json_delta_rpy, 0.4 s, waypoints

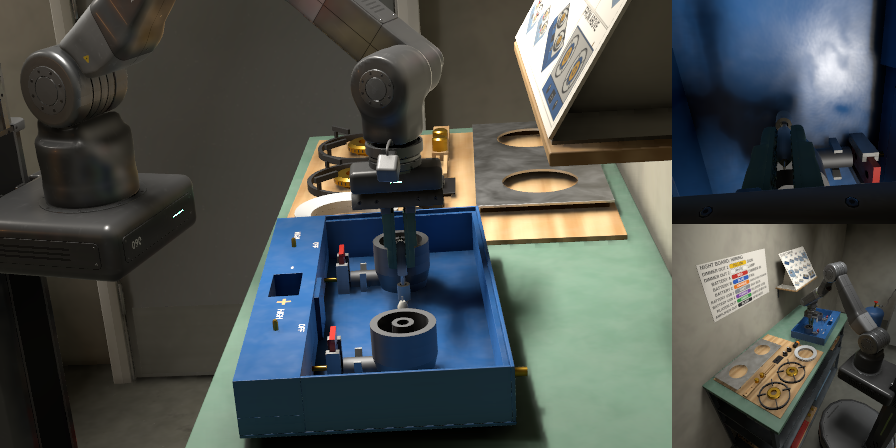R 612 -159 894, 0 0 -100, -95 -32 0, 11. Base. Camera 1037 -1394 1416, -36 87 -34, 93 35 -8

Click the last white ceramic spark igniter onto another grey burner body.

{"arm": {"position": {"x": 0.3, "y": 0.0, "z": -10.2}, "rotation": {"roll": -0.1, "pitch": 0.0, "yaw": 0.0}, "grip": 0.00}, "base": {"forward": 0.0, "left": 0.2, "turn_left": 0.0}}
